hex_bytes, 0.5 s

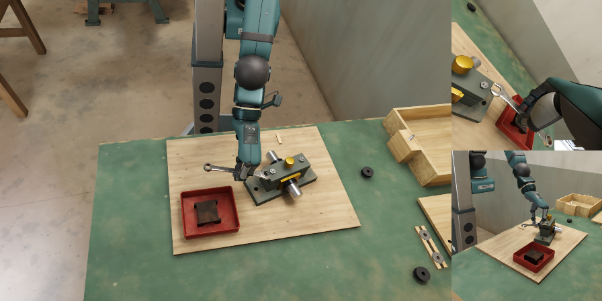R 73 591 352, -19 98 -7, 15 -5 -99, 8, tips 16 32 124, 21 55 125, 5 54 125. Base. Camera 725, 5 82 57, 100 -7 0

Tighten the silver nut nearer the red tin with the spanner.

87B7DF8477FB81C7ECFFF8008008008008008007F480F810800800800
